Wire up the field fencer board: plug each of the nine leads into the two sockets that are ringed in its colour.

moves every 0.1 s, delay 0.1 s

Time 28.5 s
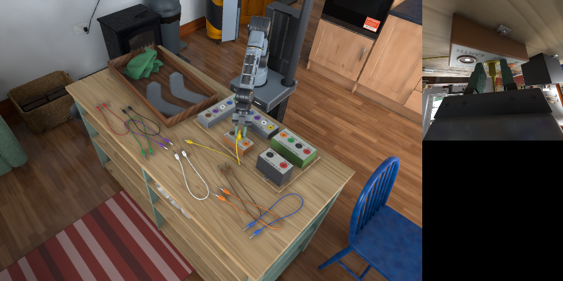C548 R540773509492586449599501486030e561674595

R499456513502499501500
R496444514503497502500
R491449509507495504500
R480464503514491508500
R469479501521487511500
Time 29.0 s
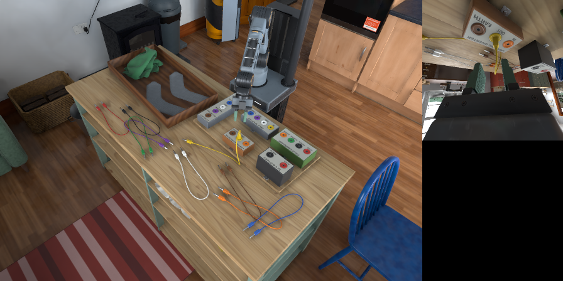C548 R537750514491589456599506492034e564667608

R463494500524485513500
R462504500525484514500
R462512500525483514500
R462516500525483514500
R462518500525484514500
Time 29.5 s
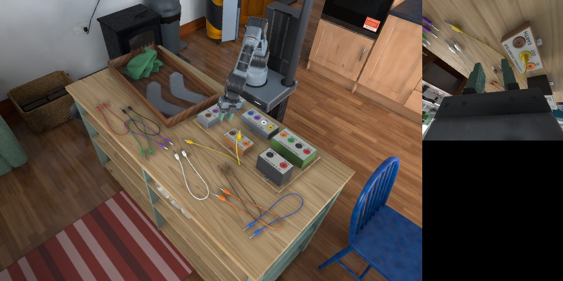C548 R517750514476597494592525529034e558675595

R461519500525484514500
R461520499525483514500
R461519499524483514500
R462519498524483514500
R461519497525483514500
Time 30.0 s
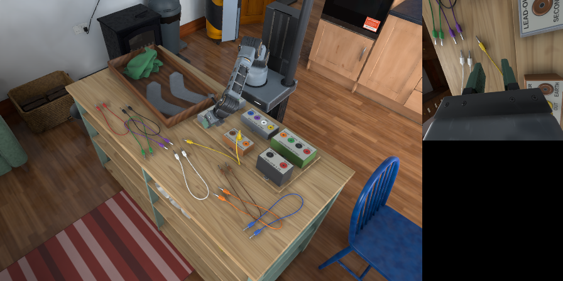C548 R496760514449582525571524566034e551691578

R462519497525483514500
R463519497524483514500
R471521497519486511500
R479523498513490508500
R487519499508494505500
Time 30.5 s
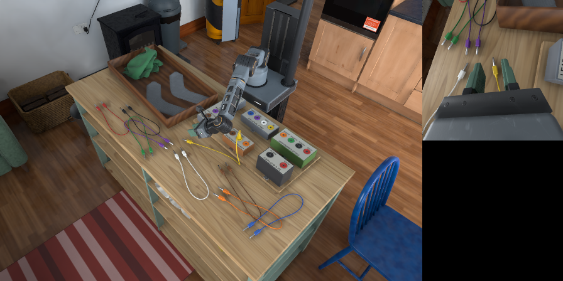C548 R478770513425555536546504589034e546710568

R493511499505497503500
R497506499502498501500
hold
hold
R500500500
hold
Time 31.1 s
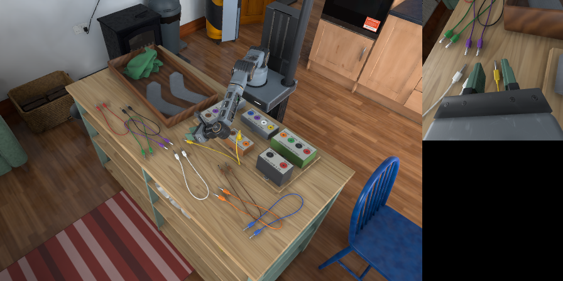C548 R475775512421550536541500591034e545716567

hold
R500515501
R501528501
R500528500501500500500
R500520500
R500514500
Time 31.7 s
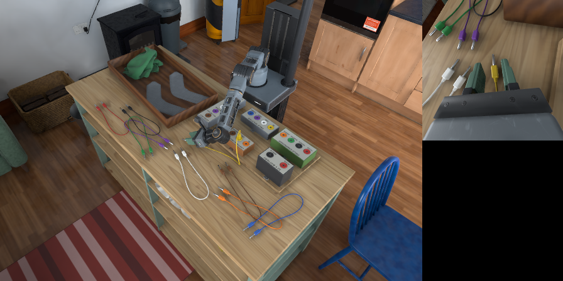C548 R475784513421550536542500591034e544721565

R500510500
R500506500
hold
hold
R500502500500500500466
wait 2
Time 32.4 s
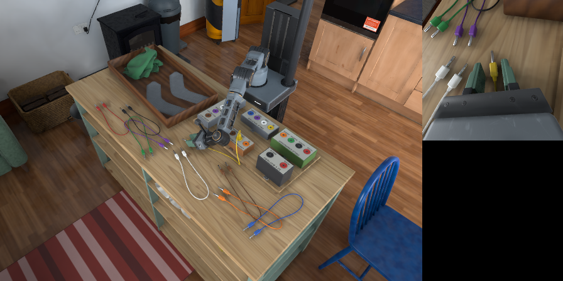C548 R475787513421549536541500591034e544724564

hold
hold
hold
hold
hold
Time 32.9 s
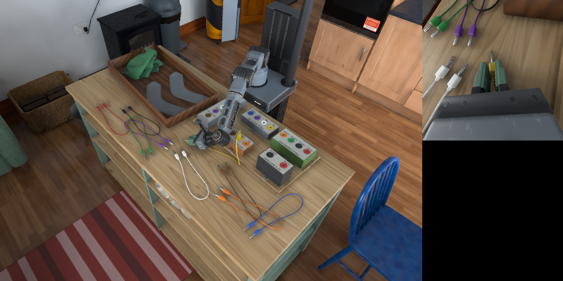C548 R475787513421549536542500591013e544724564

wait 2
R501479501499500499500
R504457502498501499500
R510444506496503499500
R515448509494505498500
R520450511492507497500
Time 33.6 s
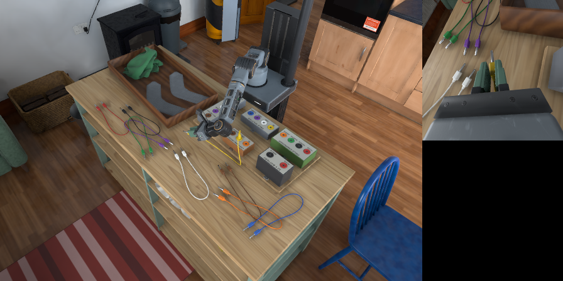C548 R478770514423552536544503590013e546712567

R524452512491508497500
R527454512490509496500
R529455512489509496500
R530455512488509496500
R530456512488510496500
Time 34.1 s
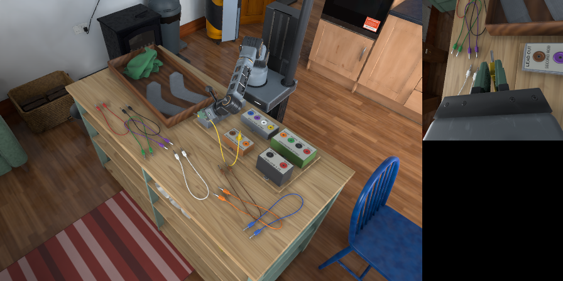C548 R492745520432564535557516581013e553691578

R531456511488510495500
R532457510488510495500
R534458509487511495500
R537459509486511495500
R540462509485512495500
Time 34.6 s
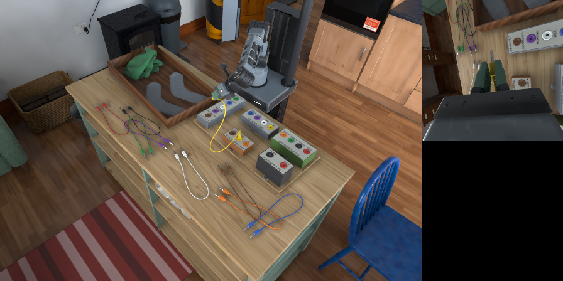C548 R510721526444577530572528563013e560677591

R542465508484513494500
R545471506482514493500
R548477505480515493500
R551488504479516492500
R551498502479517492500
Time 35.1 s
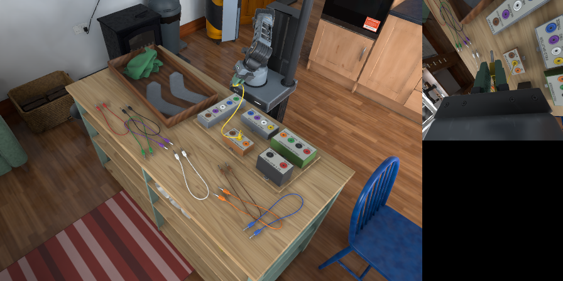C548 R534706529459590514588535532013e567668604

R550511500479517492500
R548521499479516492500
R544530499480515492500
R541537498480515493500
R538542498481514493500
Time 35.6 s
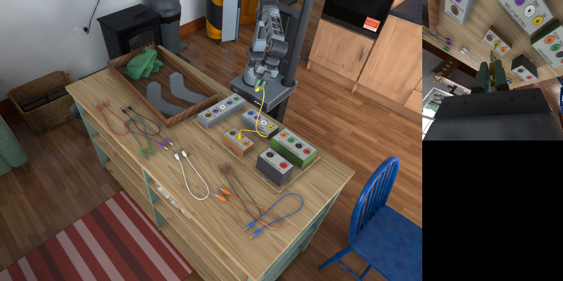C548 R559715529472595489596527492013e572663619

R535543498483513493500
R532545498483512494500
R530547497484512494500
R528549498485512494500
R524548499486510495500
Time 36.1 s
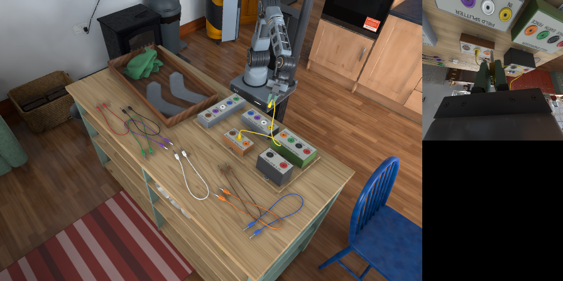C548 R577739528476591466592510462013e575662624

R517546500490507496500
R509541500495503498500
R504530500498501499500
R502517500499501499500
R501507501
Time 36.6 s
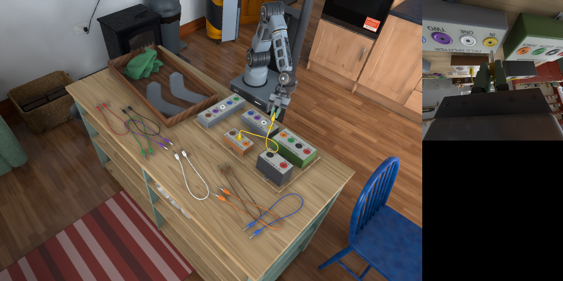C548 R583760528476587457588501453013e578664616

R500503500499500500500
hold
hold
hold
R499503499
R499507499500500501500
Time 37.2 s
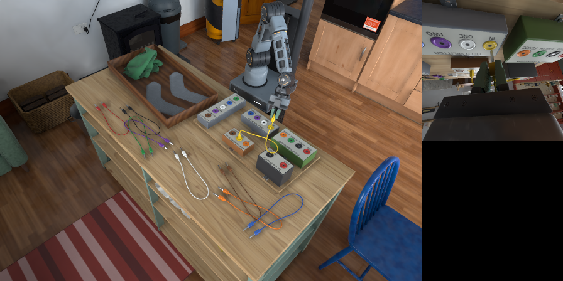C548 R583761528477587456588500453013e578665614

R499508499
R500508500
R500509500
R500511500
hold
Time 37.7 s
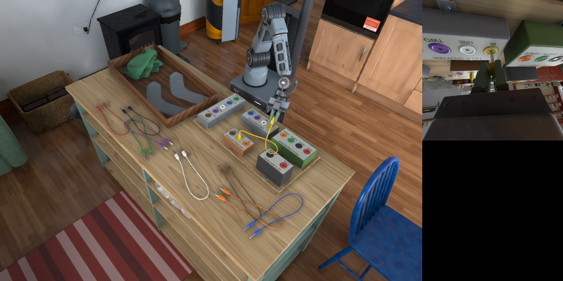C548 R583765528476586456588501453013e579666611

R500503500
hold
hold
R500512500
R501522500
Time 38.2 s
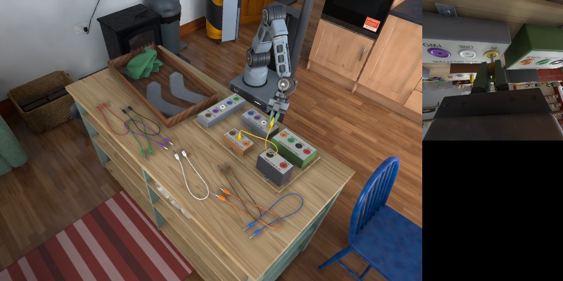C548 R583767528476586456588501453013e579666610

R501525500
R501522500
R502517500
R502514500
R502509500
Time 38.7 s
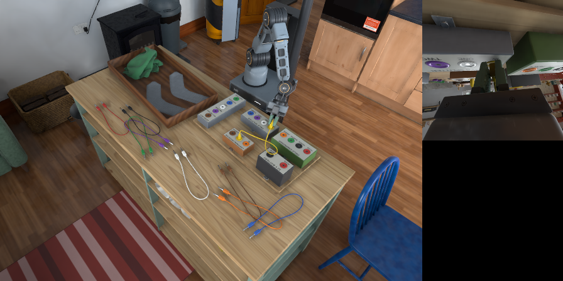C548 R582773528474585454588501452013e581668606

R502503500
R502502500
hold
hold
R502500500
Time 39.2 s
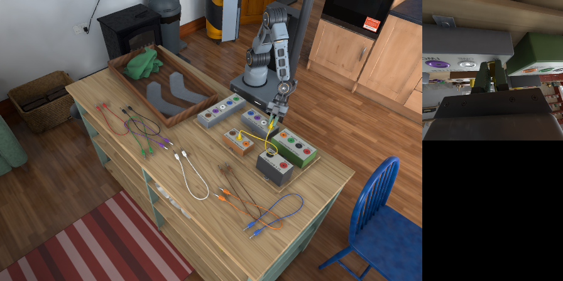C548 R582773528475586455588501452013e581668606

R502498500
hold
R501499500501499499517
hold
hold
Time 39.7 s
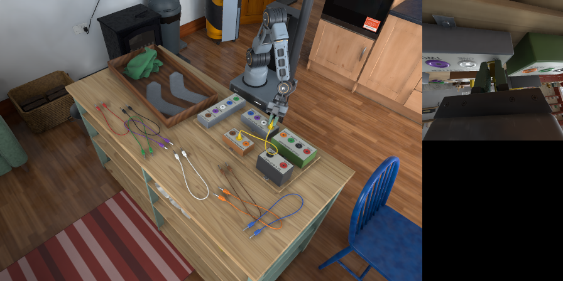C548 R582773528475586456588501453013e580668606

R502499500500500500500
hold
hold
hold
hold
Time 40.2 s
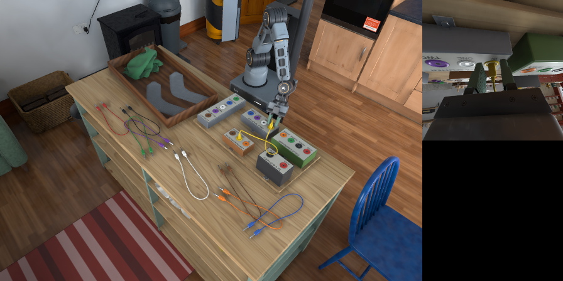C548 R583773528475586456588501453030e581668606

R499479506500500500504
R494459512501500501500
R478458511504501503500
R460471503507502505500
R449482497508501506500
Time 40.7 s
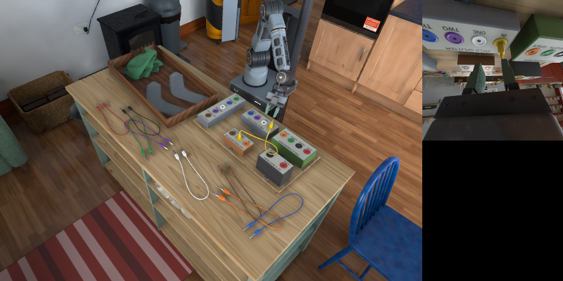C548 R577758531473587460588505452034e577664617

R445487498509500506500
R444490497510500505500
R443492496511499504500
R443495496512497502500
R443496495513494501500
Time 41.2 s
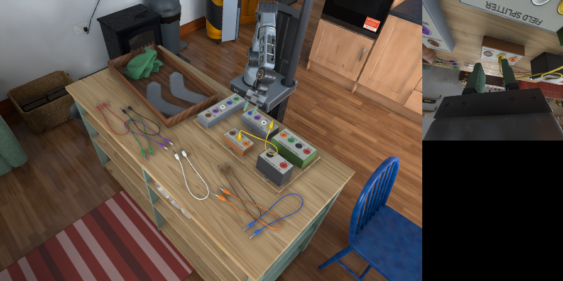C548 R548752530466591475587521456034e572664616

R443500493513492499500
R445503491512490497500
R447507488511487495500
R448511485510485494500
R450515482508483493500
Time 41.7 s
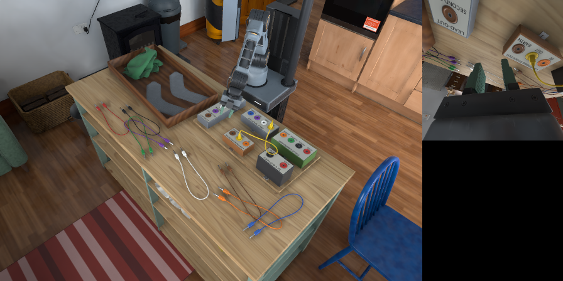C548 R518753525475596490595522479034e561669604

R453518480506481492500
R454520476503479493500
R456520473500479494500
R458520471496479495500
R459519469494479497500
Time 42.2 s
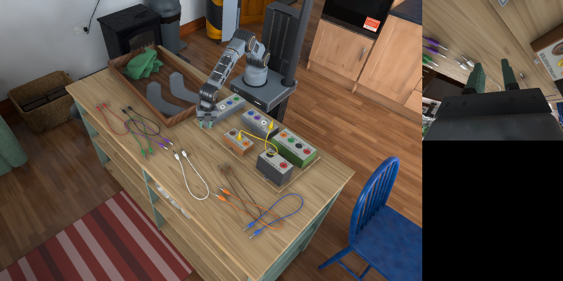C548 R494763513492599491598509515034e543686587

R458518465491479500500
R460516464489481503500
R467517469489486505500
R475518476490491506500
R485513483493495505500
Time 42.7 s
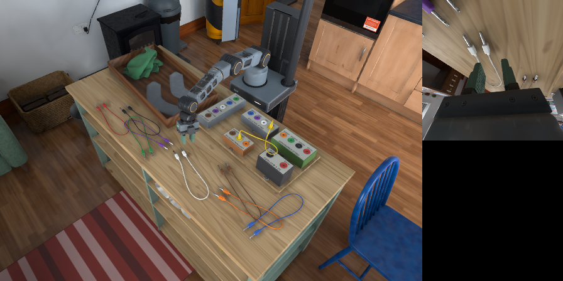C548 R473773496496596473588516544034e528715576

R491507490495497503500
R496503494497498502500
R498501497
hold
hold
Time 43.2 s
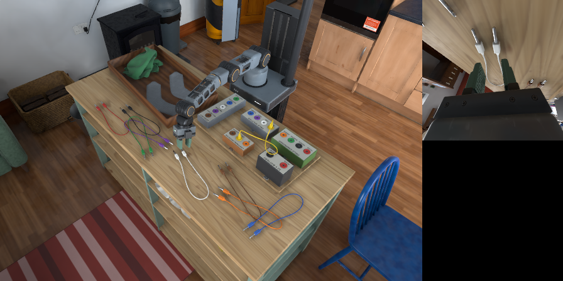C548 R470776492493594467585522547034e526724575

hold
hold
hold
R501514500500502500491
R501528500500503500500
R501529500
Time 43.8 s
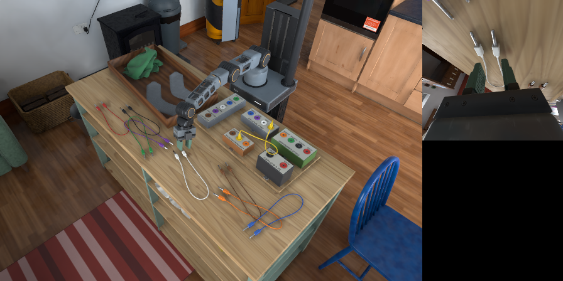C548 R470780492493594467586523545034e526724575

R500520500
R500513500
R500509500
hold
hold
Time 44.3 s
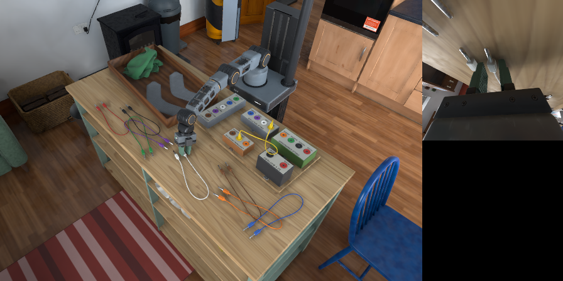C548 R470789492492594467587523545025e526728574

R500500500
R500500500500500500475
hold
hold
hold
hold
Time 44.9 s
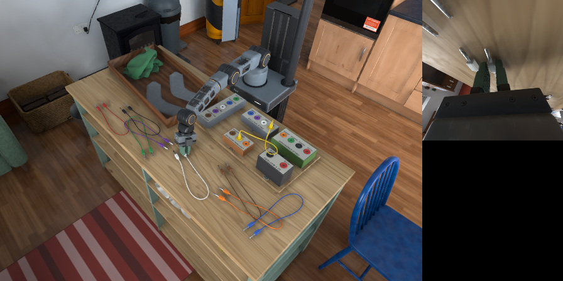C548 R470788492492594467586523545013e526728574

hold
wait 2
R505486508502497499500
R510472517505494497500
R515474529507488495500
R519492538508482492500
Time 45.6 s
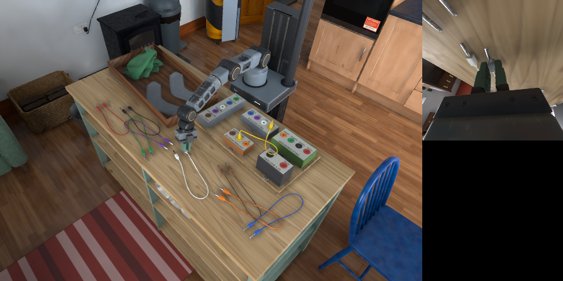C548 R472782495495595470585520549013e526719576

R522499541508479491500
R521501540506479491500
R517515532504483493500
R511529521502488494500
R506524510501494497500
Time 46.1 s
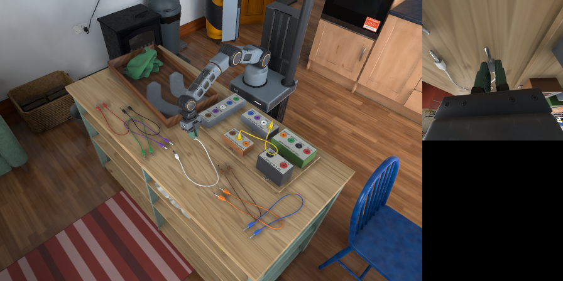C548 R482782515517597482565503576013e527704583

R502509504500498499510
R500501501500499500507
hold
hold
R500500500501500502500
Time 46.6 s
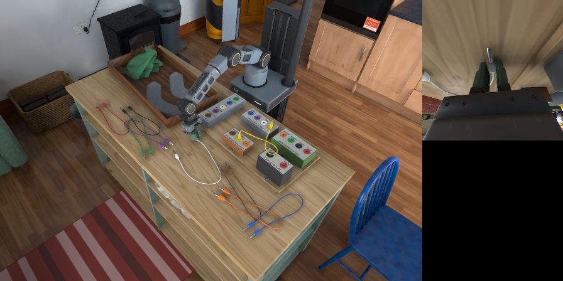C548 R484789517521597484560500580020e526706583

R500502500506500508500
R500504500512500515500
R501503500515500520500
R500500500515500521500
R500497500515500520500
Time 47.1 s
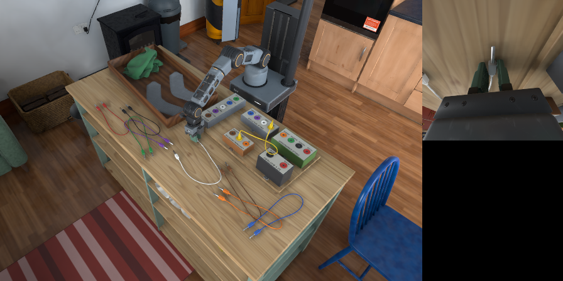C548 R484790518502600499560500580020e530705580

R499496500515501520500
R500496500515501520500
R500496500515500520500
R500497500515500520500
R499496500515500520500
